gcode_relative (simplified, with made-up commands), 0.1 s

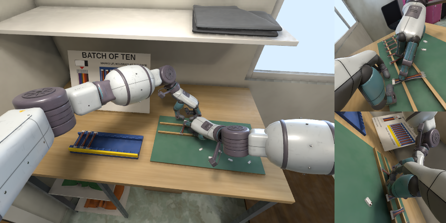R 659 -153 19, 43 -12 -89, 69 68 24, 0, tips 44 96 117, 40 136 150, 7 50 81. L 745 -99 17, -15 0 -99, 11 99 -2, 9, tips 24 -37 133, 26 -80 136, 9 -54 92. Base. Head 0 46. Camera 200 0 630, 70 0 -71, 0 -100 0

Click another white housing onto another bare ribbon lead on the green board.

T2 G91 G1 X0.6 Y-0.3 Z0.3 A-0.3 B0.1 C0.2 S9.4
